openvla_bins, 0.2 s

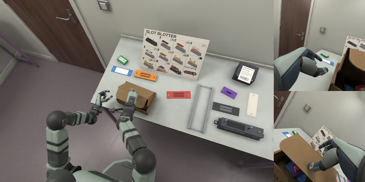R -32 28 1086, 3 -3 100, 26 -96 -4, 38, tips 13 5 104, 13 75 105, 5 37 62, -9 34 55. L -181 20 1188, 81 -36 47, 50 84 -21, 15, tips 12 -20 105, 13 -58 105, 6 -36 62, -8 -33 55. Base. Camera 1184, -11 -40 -91

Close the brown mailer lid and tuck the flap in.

128 128 128 128 128 128 121 128 128 127 128 128 128 128 128 128 128 128 128 125 122 128 142 123 145 48 128 128 128 128 128 128 128 128 128 128 128 128 128 128 128
